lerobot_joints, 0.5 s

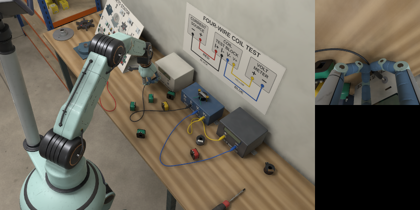R joints -27 44 82 -13 39 19, 544 272 36, 17 0 -98, 94 31 17, 1, tips 0 -1 133, 11 7 134, -11 2 134. Torso joints 265. Base. Camera -86 -629 1173, 38 51 -77, 80 -60 0
{"j1.pos": -27.4, "j2.pos": 44.0, "j3.pos": 81.7, "j4.pos": -13.3, "j5.pos": 38.6, "j6.pos": 18.5, "grip.pos": 0, "thumb_x.pos": 0.0, "thumb_y.pos": -0.7, "thumb_z.pos": 133.3, "index_x.pos": 10.8, "index_y.pos": 7.4, "index_z.pos": 133.9, "middle_x.pos": -10.9, "middle_y.pos": 1.9, "middle_z.pos": 133.6, "t1.pos": 264.9, "forward.pos": 0.0, "left.pos": 0.0, "turn_left.pos": 0.0}

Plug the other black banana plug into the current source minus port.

{"j1.pos": -26.6, "j2.pos": 45.5, "j3.pos": 79.3, "j4.pos": -12.4, "j5.pos": 39.6, "j6.pos": 16.9, "grip.pos": 0, "thumb_x.pos": 0.0, "thumb_y.pos": 3.2, "thumb_z.pos": 130.3, "index_x.pos": 4.0, "index_y.pos": 1.8, "index_z.pos": 129.4, "middle_x.pos": -3.1, "middle_y.pos": 2.0, "middle_z.pos": 129.8, "t1.pos": 264.9, "forward.pos": 0.2, "left.pos": 0.0, "turn_left.pos": 0.0}
